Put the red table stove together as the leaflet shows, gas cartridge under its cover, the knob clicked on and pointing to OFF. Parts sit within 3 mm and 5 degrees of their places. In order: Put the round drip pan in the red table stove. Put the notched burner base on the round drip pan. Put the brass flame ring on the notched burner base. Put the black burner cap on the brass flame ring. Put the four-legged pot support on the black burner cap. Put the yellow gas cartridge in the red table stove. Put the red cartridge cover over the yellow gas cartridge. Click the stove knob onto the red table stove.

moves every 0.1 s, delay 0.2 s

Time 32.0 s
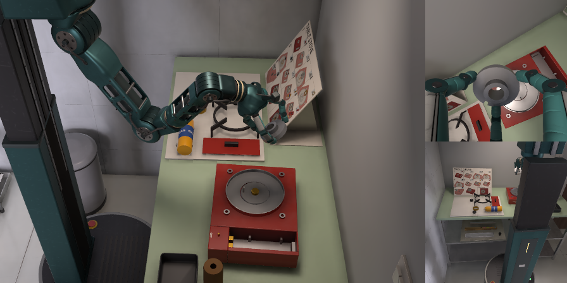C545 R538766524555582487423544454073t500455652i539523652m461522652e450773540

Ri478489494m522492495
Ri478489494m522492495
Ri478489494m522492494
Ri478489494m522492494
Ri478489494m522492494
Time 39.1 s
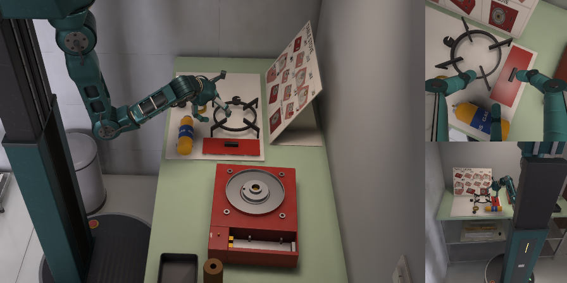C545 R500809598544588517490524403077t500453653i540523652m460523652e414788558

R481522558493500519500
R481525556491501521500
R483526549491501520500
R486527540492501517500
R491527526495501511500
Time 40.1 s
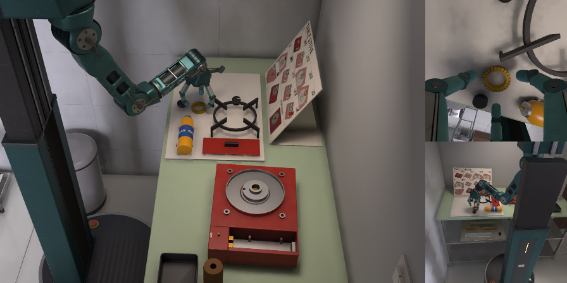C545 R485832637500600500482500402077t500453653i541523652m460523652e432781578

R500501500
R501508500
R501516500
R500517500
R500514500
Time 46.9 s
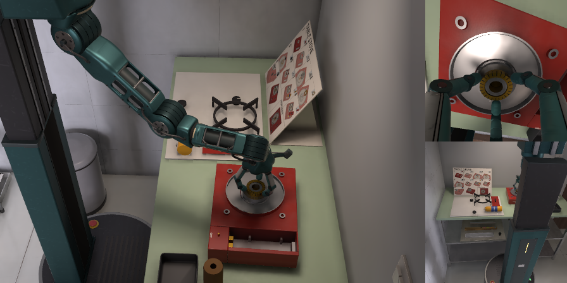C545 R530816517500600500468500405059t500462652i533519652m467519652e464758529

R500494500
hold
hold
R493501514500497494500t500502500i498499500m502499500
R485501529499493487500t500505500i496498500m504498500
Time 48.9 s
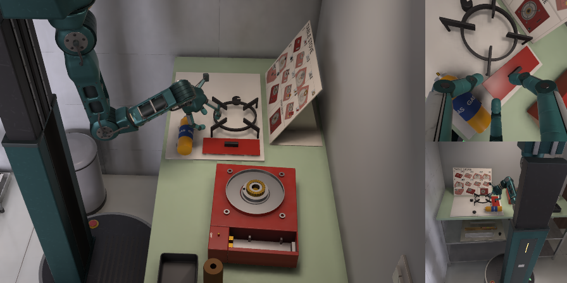C545 R492815596544588518536501407051t500466653i529517652m471517652e412788557

R474509556491486512500
R475511556489486514500
R475512556487486517500
R477514551487487517500
R480517544489489515500
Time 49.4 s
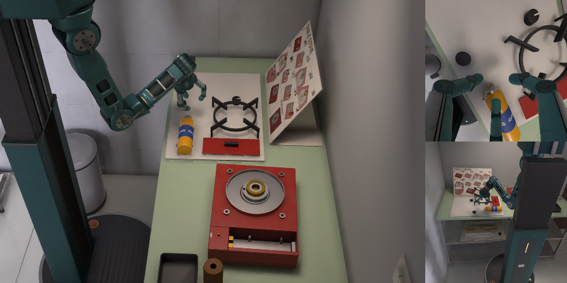C545 R477820625521597513559498419051t500466653i529517653m471517652e422786566

R486520531493492511500
R493522516497495507500
R498519506499498503500
hold
hold
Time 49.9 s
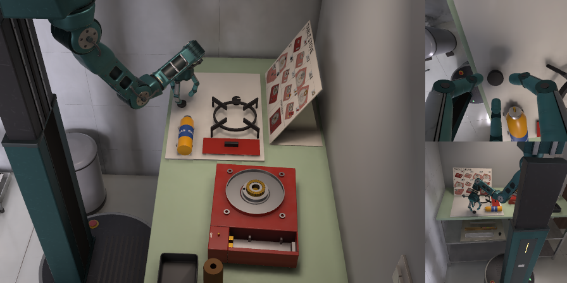C545 R469830642500600500571500430051t500466653i529517653m471517652e434778584

hold
hold
R500508500
R500515500
R500515500
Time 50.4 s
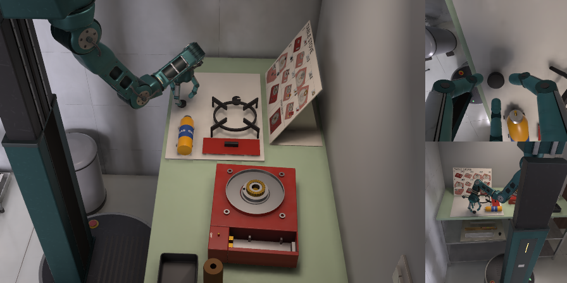C545 R469831642500600500571500430051t500466653i529517653m471517652e434778584

R500511500
R500507500
hold
hold
hold
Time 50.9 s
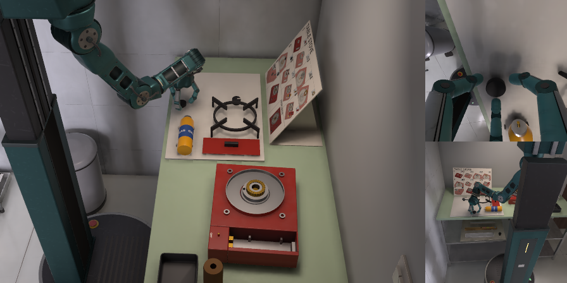C545 R469838642500600500571500430051t500466653i529517653m471517652e434778584

Rt500506500i495497500m505497500
Rt500512500i490494500m509495500
Rt500512500i489494500m510494500
Rt500504499i496498499m504498499
Rt500507497i491495496m510494496
Rt500512494i485492492m516491492
Rt500514494i484491492m517490492
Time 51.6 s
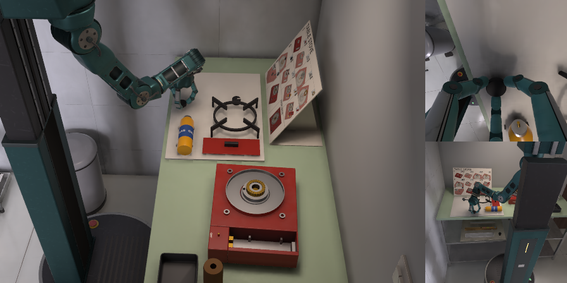C545 R469838642500600500571500430032t500476653i521512653m478513653e434778584

Rt500510496i488493495m514492494
Rm513492494
hold
Ri488493494
R503491497501499499500
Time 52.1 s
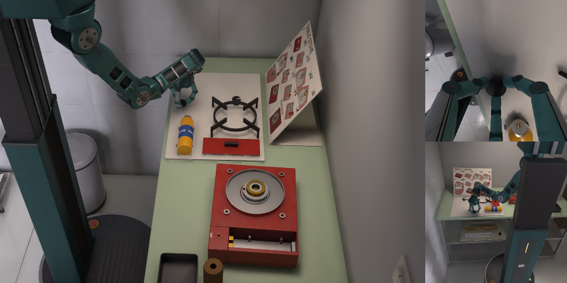C545 R469838642500600500571500430029t500478652i519511652m479512652e434778584

R509476493503496496500
R519470485506490490500
R531473475508484484500t500510496m514491493
R539478469509480480500t500512495i486491493m516490492
R542481467508479477500t500514494i484490491m518489490
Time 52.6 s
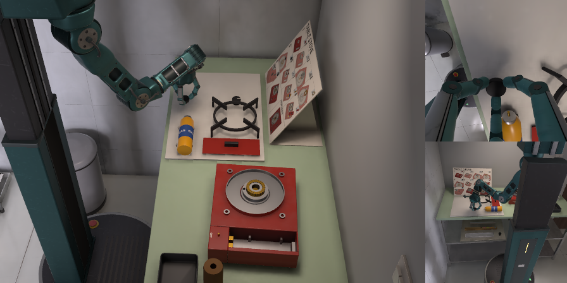C545 R473830639507600505576498435029t500478652i519511652m479512652e433779581

R543484466506479476500i483490491m519488490
R543485466503480475500
R544485464500480475500
R544485461496481475500
R543486458491482476500
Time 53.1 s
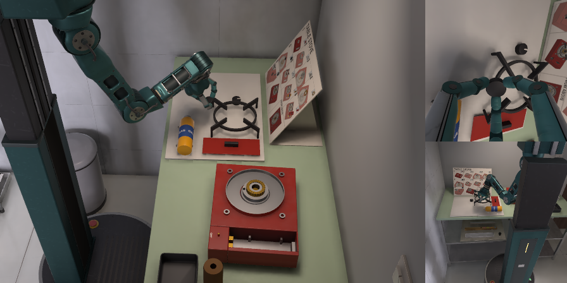C545 R496819622541587527588470465029t500478652i519511651m479512652e432782571

R541488456486483478500
R539490454482484481500
R537492451477486485500
R533493449474487487500
R530493447473487489500
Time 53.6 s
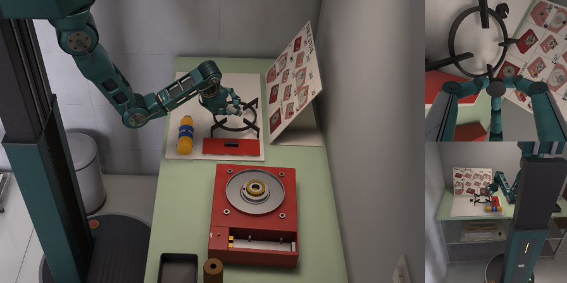C545 R519812599563572530575433503029t500478652i519511651m479512652e436782565

R527493445472488491500
R523492444472488493500
R519492442472487497500
R515493441472486503500i483490491m519488490
R510492443475485509500m519488490
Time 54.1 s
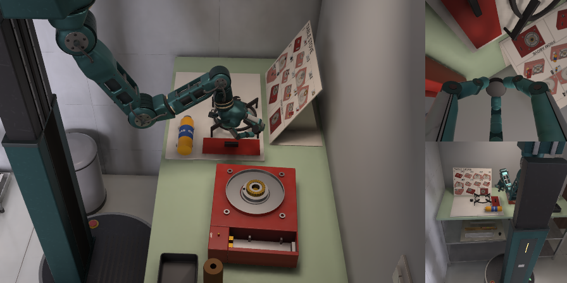C545 R534808570570570513556435552029t500478652i519511651m479512652e442780562

R504493447479483515500m519488490
R499493452483482520500m519488490
R495494457487482523500m519488490
R493494461490483525500m519488490
R492495464493483525500m519488489
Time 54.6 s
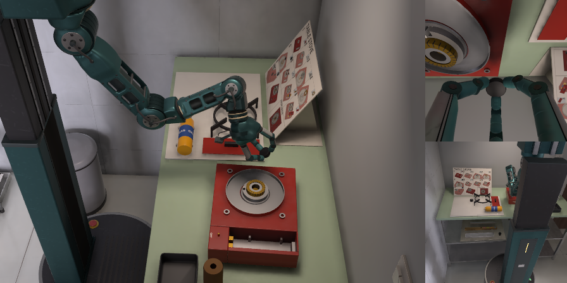C545 R537805540552585501542473587029t500478652i519511651m479512652e452774556

R492498466495483524500m519488489
R492503470497484522500m519487489
R494509478498488517500m518488490
R497517487499493510500m518487490
R498517494500497504500m518487490
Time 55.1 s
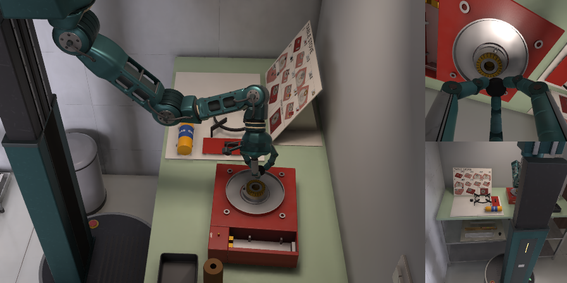C545 R531805521510600501518497598029t500478652i519511651m480512652e465763547

R499509498500499501500m518487489
Rt500512495i486491493m515489492
Rt500509496i490493495m512491494
Ri489493495m512490494
R500502501i489493495m513490493
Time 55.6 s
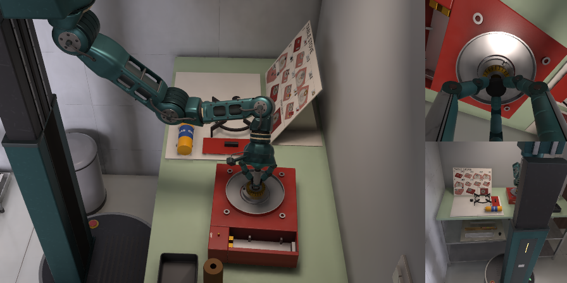C545 R530810517500600501512499599029t500478652i519511652m479512652e467760545

R500506502499500500500i489493495m513490493
R500509502i489493495m513490493
R500510501i489493495m513490493
R500509500i489493494m513490493
R500507500500500499500i489492494m512490493
R500507500t500511496i488492494m513490493
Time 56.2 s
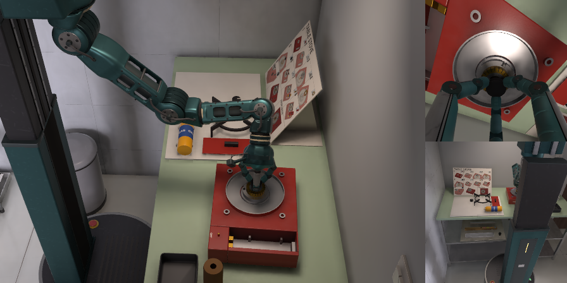C545 R530814518500600500512500599029t500477652i519511652m479512652e467761546

Rt500512495i486491494m515489493
Rt500514494i485490492m517488491
Ri484489492m518487491
Ri484489492m517487491
R500505500t500515493i484489492m517487491
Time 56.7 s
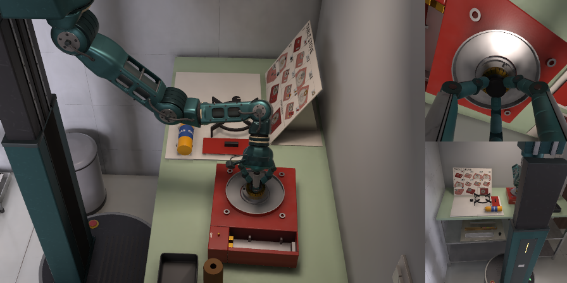C545 R530815518501600500512500599029t500477652i519511651m480512651e467761546

R500504500i484489492m517487491
Ri484489492m517487491
R500504499i484489492m517487491
Ri484489492m517487491
R501503500i484489492m517487491
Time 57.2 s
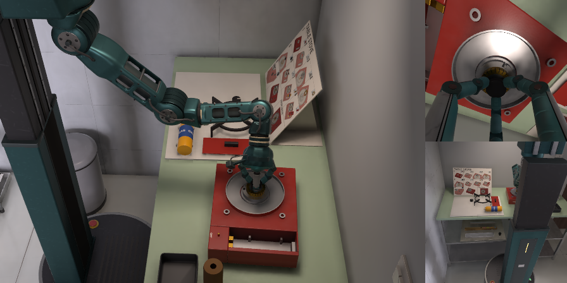C545 R530815518501600500512500599028t500478652i519511651m480512651e466761546

Ri484489492m517487491
R501504501i484489492m517487491
Ri484489492m517487491
R500504502i484489492m517487491
Ri484489492m517487491
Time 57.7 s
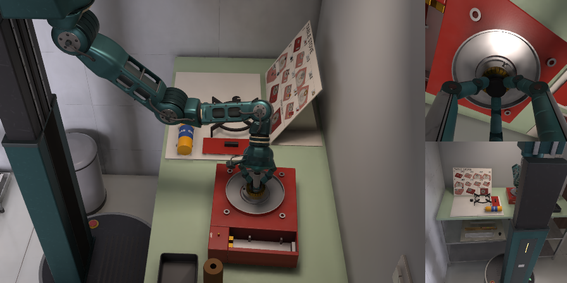C545 R530815518501600500512500599029t500478652i519511651m480512651e467761546

R499504501i484489492m517487491
Ri484489492m517487491
R498504500i484489492m517487491
R499504500i484489492m517487491
R500504499i485489492m517486491
Ri485489492m517486491
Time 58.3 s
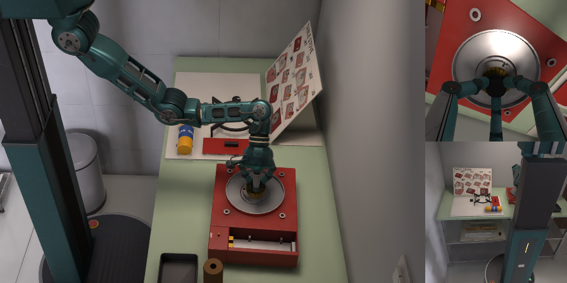C545 R530815518501600500512500599028t500478652i519511651m480512651e466762546

R500503501i484488492m517486491
R500504501i484488492m517486491
R500505501i485488492m517486491
R500506501i484488492m517486491
Ri484488492m517486491
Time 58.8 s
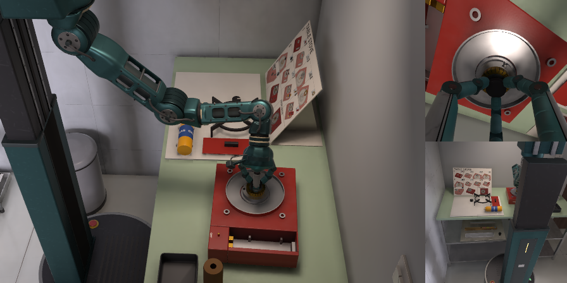C545 R530815518501600500512500599029t500478652i519511651m480512651e466761546

Ri485488492m517486491
Ri485488492m517486491
Ri485488492m517486491
R500499501i485488492m517486491
R500489501i485488492m517486491
R500484500i485488492m517486491
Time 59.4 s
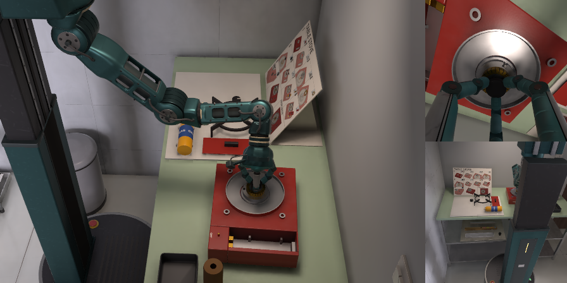C545 R530815518501600500512500599029t500478652i519511651m480512651e467761546

Rt500510496i491492496m511489494
R499496500i491492496m511489494
R499499500i491492495m511489494
Ri490491495m511489494
R500503499i490491495m511489494
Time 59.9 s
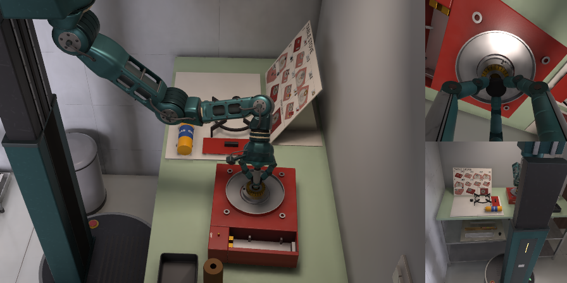C545 R530810518501600500512500599029t500478652i520511652m479512651e467761546

R500506499i490491495m511489494
R500509499i490491495m511489494
R500509499i490491495m511489494
R499509499i490491495m511489494
R500508500t500512495i488490494m513488493
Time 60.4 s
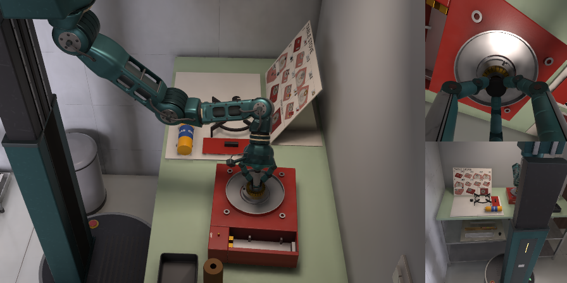C545 R530813517501600500512500599029t500478652i520511652m479512651e467761546

R500505500t500513494i486489492m515487491
Rt500515493i484487491m517485490
Ri484488491m517485490
Ri485488491m517485490
Ri485488491m517485490
Rt500507497i492494496m509492496
Rt500499500i500500501m501500500
R500500500i501500500m499500500
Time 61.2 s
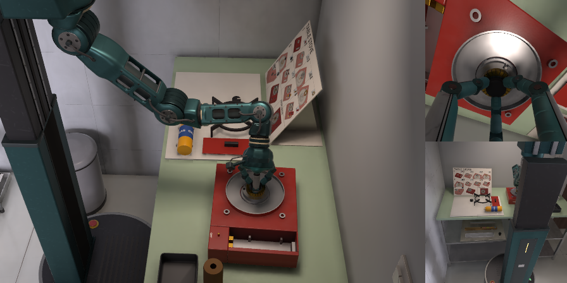C545 R530816517501600500512500599029t500478651i519511651m479512651e466761546

Rt500499500i501501500m499501500
R500497500t500499500i502501500m499501500
R500492500t500498500i503501500m498501500
R500487500t500494500i505503500m496502500
R500485500
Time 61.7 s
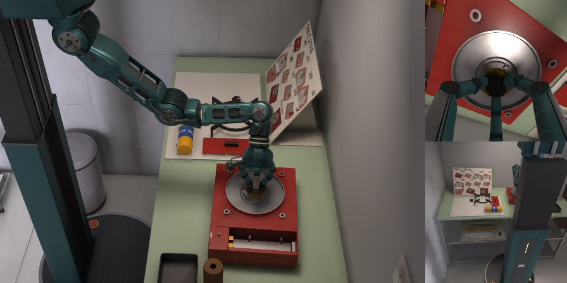C545 R530815517501600500512500599033t500476652i521512652m477513652e466762546

R500489500
R501494500t500498501i502501501
hold
hold
hold
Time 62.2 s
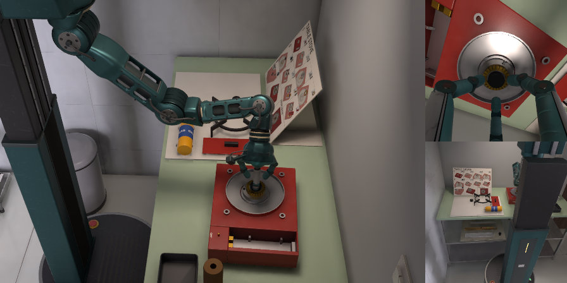C545 R530809517501600500512500599044t500469652i526515652m474515652e467761546

R498501507499498496500t500495500i505503500m495503501
R497501514499495492500t500489500i510506500m490506501
R496501521498493489500t500485500i514508500m486508501
R496500524498493486500t500483500i515509500m484509500
R495501527497492485500t500483500i516509500m484509500
